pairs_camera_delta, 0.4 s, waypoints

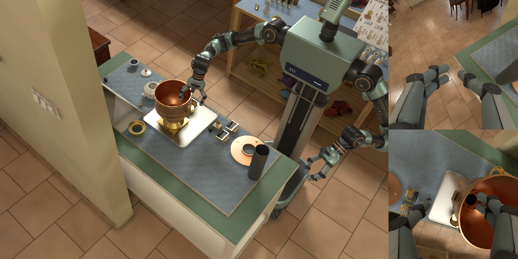R -14 -151 1828, -22 71 67, -96 -30 0, 88, tips 0 -53 146, 12 52 147, -12 52 146. L 486 188 1497, -68 68 26, -30 -59 75, 15, tips 0 17 146, 12 -16 147, -12 -15 147. Base. Camera 1664, 4 -61 -80

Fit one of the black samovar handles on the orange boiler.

R: position x=+43 y=+54 z=+15 rotation rx=+2.2 ry=-17.2 rz=-16.6 grip=-8 thumb thumb_x=+0 thumb_y=+3 thumb_z=+0 index index_x=+0 index_y=-3 index_z=+0 middle middle_x=+0 middle_y=-4 middle_z=+0 | L: position x=+0 y=+0 z=+0 rotation rx=+0.0 ry=-0.1 rz=+0.1 thumb thumb_x=+0 thumb_y=+0 thumb_z=+0 index index_x=+0 index_y=+0 index_z=+0 middle middle_x=+0 middle_y=+0 middle_z=+0 | base forward=+0 left=+0 turn_left=+0.0
